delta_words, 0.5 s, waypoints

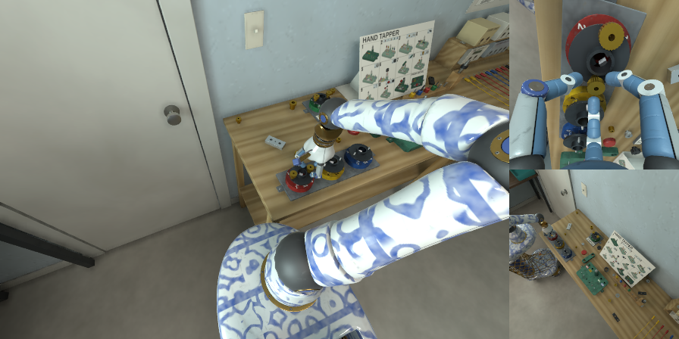R 192 593 426, 0 100 9, -9 -8 99, 35, tips 0 -25 146, 22 13 146, -22 12 146. Base. Head -22 55. Camera 676, 0 82 57, 100 0 0

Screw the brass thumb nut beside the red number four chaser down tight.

R right 2 away 3 ccw 64t500500499i500499500m500500500
